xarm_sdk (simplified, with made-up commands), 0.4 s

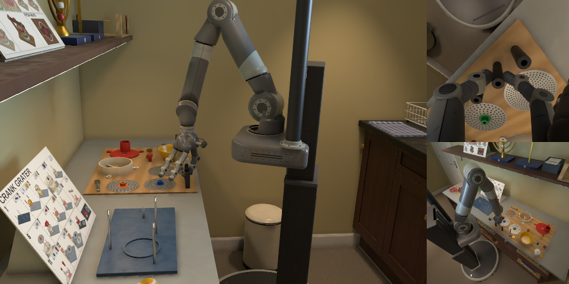R 382 2 65, 0 0 -100, 42 91 0, 15, tips 0 -20 175, 30 123 159, 0 18 178, -30 122 160. Base. Camera -135 1534 672, 24 -93 -28, -96 -26 3
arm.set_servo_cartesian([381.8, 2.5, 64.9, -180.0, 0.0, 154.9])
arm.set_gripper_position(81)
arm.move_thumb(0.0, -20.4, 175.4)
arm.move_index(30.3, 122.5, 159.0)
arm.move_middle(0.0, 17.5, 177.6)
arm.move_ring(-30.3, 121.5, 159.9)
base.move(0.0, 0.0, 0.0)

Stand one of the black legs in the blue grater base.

arm.set_servo_cartesian([382.0, 2.6, 73.3, -179.9, 0.0, 154.9])
arm.set_gripper_position(0)
arm.move_thumb(0.0, -8.8, 171.2)
arm.move_index(30.3, 108.1, 169.0)
arm.move_middle(0.0, -1.1, 170.5)
arm.move_ring(-30.3, 107.6, 169.5)
base.move(0.1, 0.0, 0.0)
